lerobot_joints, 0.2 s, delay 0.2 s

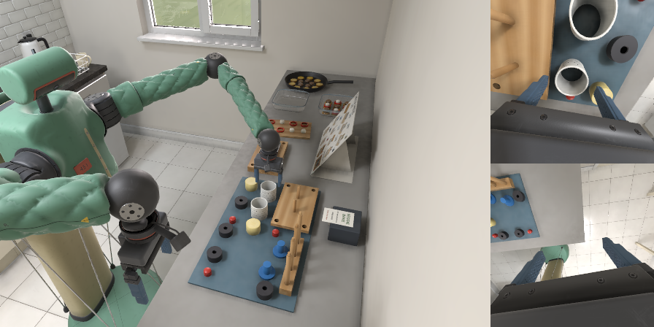R joints -14 124 24 106 123 -86 26, 653 -489 1311, 0 0 -100, 0 -100 0, 110. L joints 103 48 -114 105 -85 73 -43, 774 248 960, 0 0 -100, -99 13 0, 88. Torso joints 688. Base. Camera 935 -865 1900, -18 78 -60, 98 21 -3
{"right_j1.pos": -14.2, "right_j2.pos": 123.9, "right_j3.pos": 23.6, "right_j4.pos": 106.2, "right_j5.pos": 123.1, "right_j6.pos": -86.3, "right_j7.pos": 26.5, "right_grip.pos": 100, "left_j1.pos": 102.9, "left_j2.pos": 47.6, "left_j3.pos": -114.0, "left_j4.pos": 104.5, "left_j5.pos": -85.5, "left_j6.pos": 73.4, "left_j7.pos": -43.1, "left_grip.pos": 80, "t1.pos": 688.3, "forward.pos": 0.0, "left.pos": 0.0, "turn_left.pos": 0.0}

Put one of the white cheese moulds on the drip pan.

{"right_j1.pos": -14.2, "right_j2.pos": 124.0, "right_j3.pos": 23.6, "right_j4.pos": 106.2, "right_j5.pos": 123.1, "right_j6.pos": -86.3, "right_j7.pos": 26.5, "right_grip.pos": 100, "left_j1.pos": 101.2, "left_j2.pos": 47.3, "left_j3.pos": -114.4, "left_j4.pos": 103.9, "left_j5.pos": -86.8, "left_j6.pos": 72.1, "left_j7.pos": -43.0, "left_grip.pos": 80, "t1.pos": 688.3, "forward.pos": 0.0, "left.pos": 0.0, "turn_left.pos": 0.0}
